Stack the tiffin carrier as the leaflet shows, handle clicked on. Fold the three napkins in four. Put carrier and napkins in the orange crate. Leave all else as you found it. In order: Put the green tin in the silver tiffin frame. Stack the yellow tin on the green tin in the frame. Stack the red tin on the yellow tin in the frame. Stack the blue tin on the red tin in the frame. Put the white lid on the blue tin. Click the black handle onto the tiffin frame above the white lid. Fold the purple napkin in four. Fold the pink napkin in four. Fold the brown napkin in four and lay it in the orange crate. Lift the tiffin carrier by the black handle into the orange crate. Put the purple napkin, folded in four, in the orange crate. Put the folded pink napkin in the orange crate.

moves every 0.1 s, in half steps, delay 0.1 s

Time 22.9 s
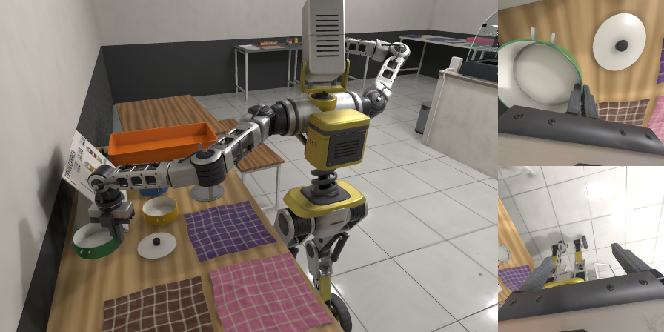C529 R580603606500600500593500537110e649560592 L399667434499600500600501497004e471604433

L548446567502492499500
L548448567502492499500
L548448567502492499500
L548448567502492499500
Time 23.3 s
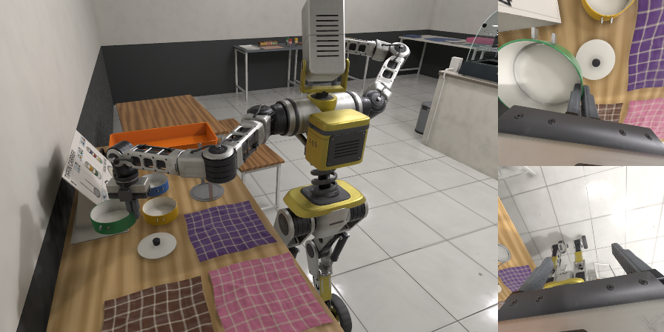C529 R580603606500600500593500537110e649560592 L410654449500600500600500503004e479599429

L548448567500494500500e515490494
L548448567500494500500e509494495
L547450570502492499500
L548454571502492499500
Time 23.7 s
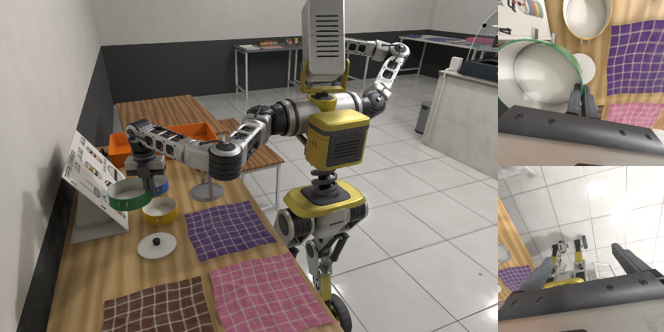C529 R580603606500600500593500537110e649560592 L421643463499600499600501508004e483596428

L548460574502492499500
L548468579502492499500
L549476580502490499500
L549482580502490499500e469498514
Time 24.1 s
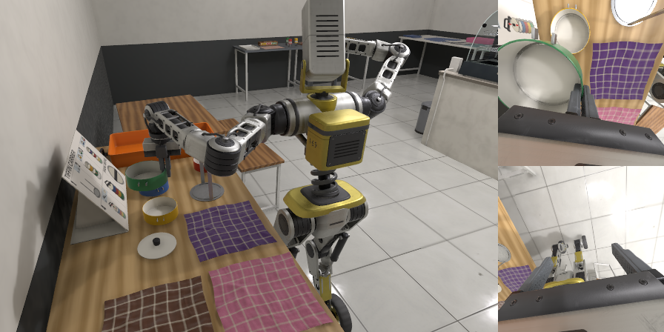C529 R580603606500600500593500537110e649560592 L429636477500600500599500513004e481593428

L548486583500490500500e456498521
L549486585500490500500
L548488583502490499500
L548488583502490499500e447468536
